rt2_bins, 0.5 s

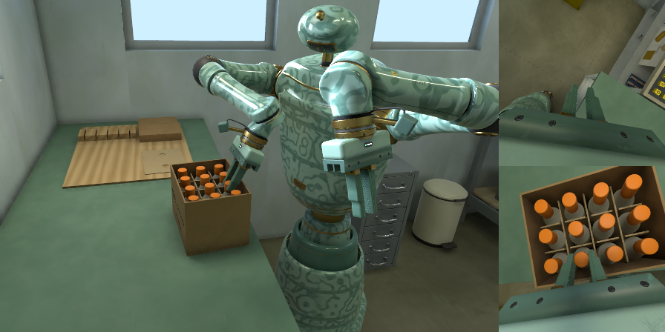R 466 68 144, 44 -10 -89, -24 -97 0, 25. L 457 487 294, -1 35 -94, 100 0 -1, 16. Base. Camera 919 825 617, -51 -75 -43, -84 55 4

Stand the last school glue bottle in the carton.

0 128 128 128 128 128 128 163 128 128 128 128 128 128 218 128 128 128
